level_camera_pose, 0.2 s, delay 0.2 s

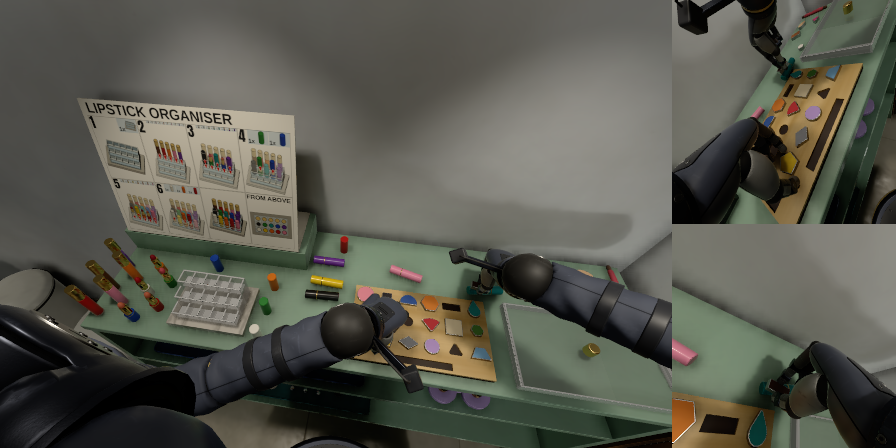R 323 599 349, 0 100 0, 41 -1 91, 4, tips 15 32 125, 16 57 127, 6 44 65, -10 42 58, -22 41 53. L 98 611 234, 0 100 -1, -69 -1 -73, 24, tips 15 -20 124, 15 -74 125, 6 -44 74, -10 -40 66, -22 -39 59. Base. Camera 641, 0 75 66, 100 0 0
R581650337500600500541499591004t500500500i500500500m500500500r500500500l500500500 L525653308500600499431499427024t500500500i500500500m500500500r500500500l500500500 B500500500

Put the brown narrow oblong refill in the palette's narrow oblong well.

R565650328500600500519500598000t501509498i501491497l501499501 Li500501500
